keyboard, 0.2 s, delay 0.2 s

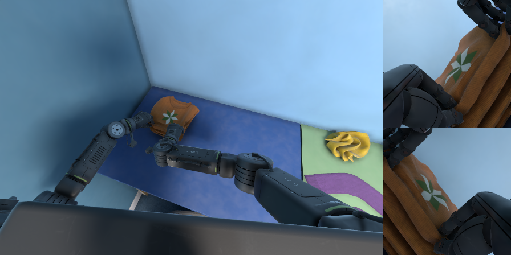R -75 636 380, 16 91 39, 7 -40 91, 1, tips 12 30 105, 18 45 106, 2 44 107, -10 38 102, -23 40 92. L -197 636 431, 16 91 38, -66 39 -64, 0, tips 16 -31 105, 18 -44 106, 4 -42 106, -11 -38 102, -23 -40 92. Base. Head 4 57. Camera 1497, 0 84 54, 100 0 0

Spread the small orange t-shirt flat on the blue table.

R> d2 r11 w5 x1 L> d2 r10 w4
